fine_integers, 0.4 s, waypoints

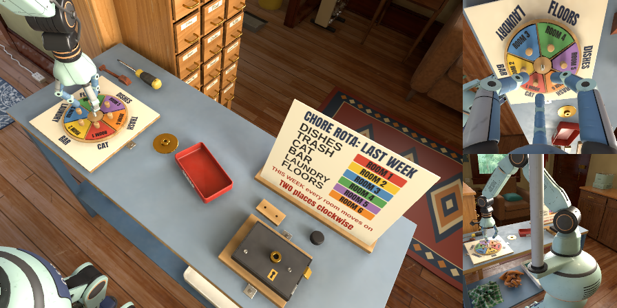R 389 280 94, -1 0 -100, 80 -60 -1, 42, tips 0 -29 146, 25 14 146, -25 14 147. Base. Camera 143 -343 724, 48 29 -83, 62 -78 8
38929,28040,9364,-28072,-13943,176,4159,0,-2882,14633,2466,1433,14630,-2521,1442,14654,0,0,0

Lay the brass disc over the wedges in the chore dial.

44218,14465,9248,-23866,-20402,198,4203,0,-2903,14618,2520,1440,14623,-2494,1468,14655,1,3,0
